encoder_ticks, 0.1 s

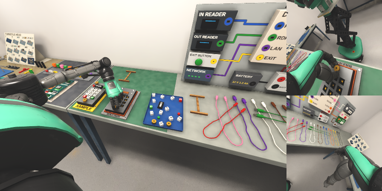R joints 118 106 -67 134 -89 103 -137, 289 -398 362, -1 1 -100, 94 -34 -1, 96, tips 15 -12 123, 21 106 124, 4 106 125, -13 107 122, -28 104 102. L joints 57 71 -61 73 114 -100 -118, 391 438 57, -1 0 -100, 46 89 0, 18, tips 15 -31 124, 24 -65 126, 6 -63 125, -10 -42 58, -22 -41 52. Torso joints 321. Base. Camera 97 47 505, 64 43 -64, 54 -84 -3
3392,3256,1282,3570,1036,3221,491,96,15,-12,123,21,106,124,4,106,125,-13,107,122,-28,104,102,2700,2858,1354,2874,3340,909,707,18,15,-31,124,24,-65,126,6,-63,125,-10,-42,58,-22,-41,52,321,0,0,2048

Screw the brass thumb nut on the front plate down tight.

3392,3257,1282,3569,1036,3220,490,96,15,-12,123,21,106,124,4,106,125,-13,107,122,-28,104,102,2626,2966,1380,2966,3445,1103,921,22,15,-27,124,24,-68,126,6,-65,125,-10,-42,58,-22,-41,52,321,0,0,2048
